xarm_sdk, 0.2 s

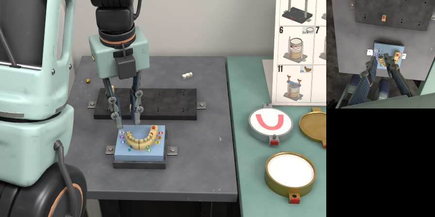R 427 42 93, 0 0 -100, 58 -82 0, 23. Base. Camera -218 -236 701, 73 23 -65, 27 -96 -3
arm.set_servo_cartesian([427.4, 41.9, 93.4, 179.7, 0.0, 35.3])
arm.set_gripper_position(143)
base.move(0.0, 0.0, 0.0)

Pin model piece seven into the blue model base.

arm.set_servo_cartesian([444.4, 48.0, 94.4, 179.8, 0.1, 46.1])
arm.set_gripper_position(163)
base.move(-0.2, 0.0, 0.0)
